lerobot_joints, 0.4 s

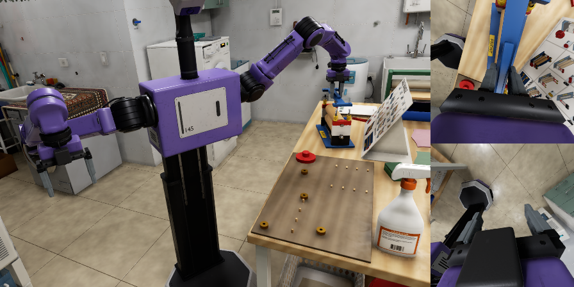R joints 114 118 96 132 -5 -163 91, 259 -459 270, 0 0 -100, 0 -100 0, 94. L joints 149 37 -95 84 59 -78 -127, 80 745 220, 0 0 -100, 60 80 0, 28. Torso joints 803. Base. Camera 1044 -433 661, -81 42 -42, 49 87 -9
{"right_j1.pos": 114.3, "right_j2.pos": 117.7, "right_j3.pos": 96.2, "right_j4.pos": 132.3, "right_j5.pos": -5.2, "right_j6.pos": -163.4, "right_j7.pos": 90.5, "right_grip.pos": 100, "left_j1.pos": 149.1, "left_j2.pos": 37.0, "left_j3.pos": -94.5, "left_j4.pos": 84.4, "left_j5.pos": 59.4, "left_j6.pos": -78.2, "left_j7.pos": -126.5, "left_grip.pos": 29, "t1.pos": 802.7, "forward.pos": 0.0, "left.pos": 0.0, "turn_left.pos": 0.0}

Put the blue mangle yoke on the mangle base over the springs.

{"right_j1.pos": 114.3, "right_j2.pos": 117.8, "right_j3.pos": 96.1, "right_j4.pos": 132.3, "right_j5.pos": -5.3, "right_j6.pos": -163.5, "right_j7.pos": 90.4, "right_grip.pos": 100, "left_j1.pos": 148.5, "left_j2.pos": 38.1, "left_j3.pos": -92.7, "left_j4.pos": 84.8, "left_j5.pos": 59.3, "left_j6.pos": -75.3, "left_j7.pos": -127.5, "left_grip.pos": 20, "t1.pos": 802.8, "forward.pos": 0.0, "left.pos": 0.0, "turn_left.pos": 0.0}
